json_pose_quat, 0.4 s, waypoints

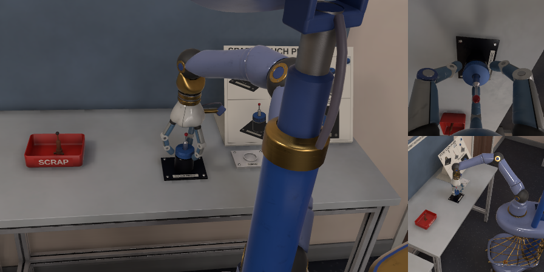R 578 -144 70, 0 1 -100, -67 74 1, 60, tips 0 -38 147, 33 19 147, -33 19 146. Camera -299 423 792, 68 -49 -54, -54 -84 8
{"arm": {"position": [0.578, -0.144, 0.070], "rotation": [0.001, -0.358, 0.934, 0.003], "gripper": 0.060, "thumb": [0.000, -0.038, 0.147], "index": [0.033, 0.019, 0.147], "middle": [-0.033, 0.019, 0.146]}}

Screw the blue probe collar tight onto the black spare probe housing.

{"arm": {"position": [0.577, -0.143, 0.070], "rotation": [0.001, -0.336, 0.942, 0.003], "gripper": 0.049, "thumb": [0.000, -0.032, 0.147], "index": [0.028, 0.016, 0.147], "middle": [-0.029, 0.017, 0.146]}}
